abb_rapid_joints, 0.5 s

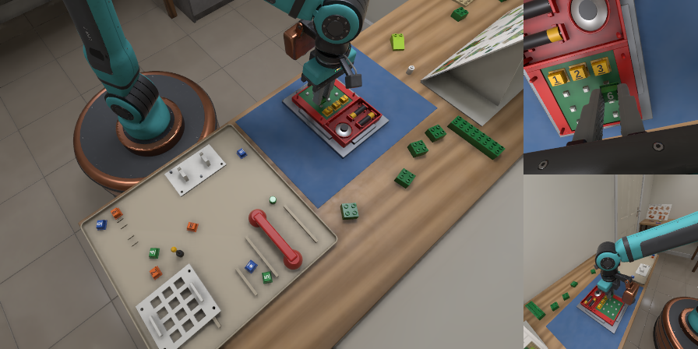R joints -17 5 103 0 71 -146, 668 187 69, 0 -1 -100, -28 -96 1, 17. Camera 846 -274 646, -27 33 -91, 81 59 -3
MoveAbsJ [-17.2,5.2,103.5,-0.3,71.3,-146.3], vmax, fine, tool0;
g_MoveTo 17.2;

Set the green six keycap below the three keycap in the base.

MoveAbsJ [-17.4,5.6,103.4,-0.1,70.8,-147.5], vmax, fine, tool0;
g_MoveTo 0.0;
